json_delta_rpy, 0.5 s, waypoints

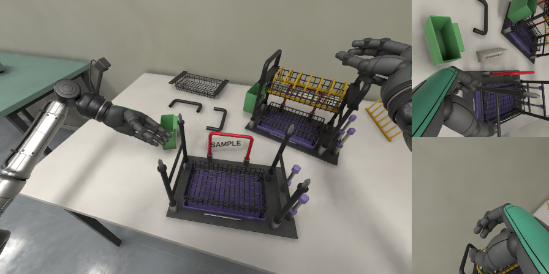R 536 -293 362, 88 48 -6, 48 -86 17, 25, tips 15 27 124, 23 67 125, 6 67 125, -10 40 66, -22 39 59. L 497 129 163, -56 -79 -25, -70 29 66, 72, tips 15 -8 126, 21 -96 127, 4 -94 125, -12 -98 122, -28 -98 106. Base. Head 0 34. Camera 167 0 487, 71 0 -71, 0 -100 0

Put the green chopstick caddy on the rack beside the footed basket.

{"right": {"grip": 0.27, "thumb": {"thumb_x": 0.0, "thumb_y": 0.2, "thumb_z": 0.0}, "index": {"index_x": -0.1, "index_y": -0.7, "index_z": 0.0}, "middle": {"middle_x": 0.0, "middle_y": -0.2, "middle_z": 0.0}, "ring": {"ring_x": 0.0, "ring_y": 0.1, "ring_z": -0.1}, "little": {"little_x": 0.3, "little_y": -0.2, "little_z": -0.3}}, "left": {"position": {"x": 35.2, "y": 5.3, "z": 4.6}, "rotation": {"roll": 4.5, "pitch": -28.4, "yaw": -19.4}, "grip": 0.89, "thumb": {"thumb_x": -0.4, "thumb_y": 11.1, "thumb_z": -1.4}, "index": {"index_x": 0.2, "index_y": -1.3, "index_z": -2.0}, "middle": {"middle_x": 0.0, "middle_y": -3.0, "middle_z": 0.0}, "ring": {"ring_x": 0.0, "ring_y": -0.4, "ring_z": 0.2}, "little": {"little_x": 0.0, "little_y": 0.1, "little_z": 0.1}}, "base": {"forward": -0.1, "left": -0.2, "turn_left": 0.0}, "head": {"pan": -0.1, "tilt": 0.0}}
